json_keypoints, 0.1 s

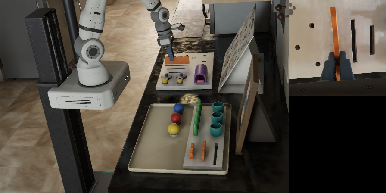R 377 234 67, 17 2 -98, 10 -100 0, 7. Base. Camera 871 -1665 939, -29 83 -48, 96 27 -11
{"arm": {"points": [355.8, 232.5, 185.0, 375.3, 247.7, 66.8, 377.9, 221.0, 66.8]}, "base": [0.0, 0.0, 0.000]}

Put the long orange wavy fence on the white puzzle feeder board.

{"arm": {"points": [356.7, 233.1, 184.8, 376.4, 245.2, 66.6, 378.5, 225.1, 66.6]}}
